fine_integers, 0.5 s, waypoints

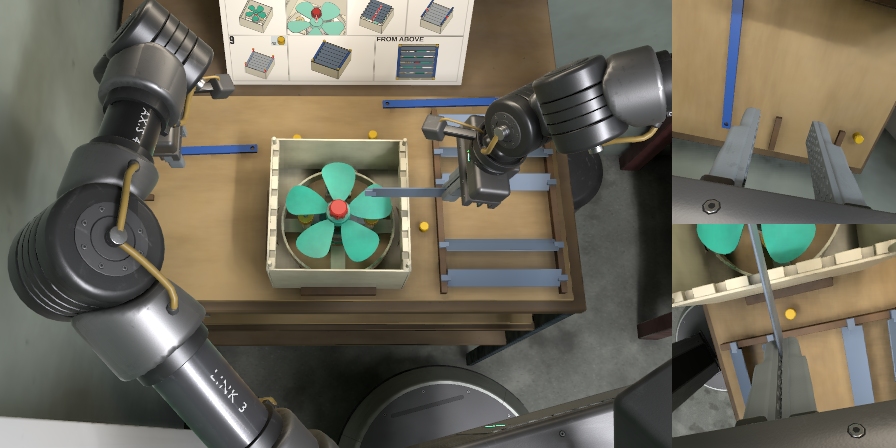R 450 5 175, 1 26 -97, 97 -25 -6, 1. L 605 368 197, 0 0 -100, -97 24 0, 37. Base. Camera 168 260 1045, 30 -9 -95, -25 -97 1
45027,484,17469,-23212,-17903,-2450,109,60490,36797,19688,-19371,24692,46,3685,0,0,0

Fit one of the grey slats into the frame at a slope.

46318,11542,18143,-23151,-17905,-2651,0,60497,36754,19717,-19370,24693,42,3655,3,-1,0
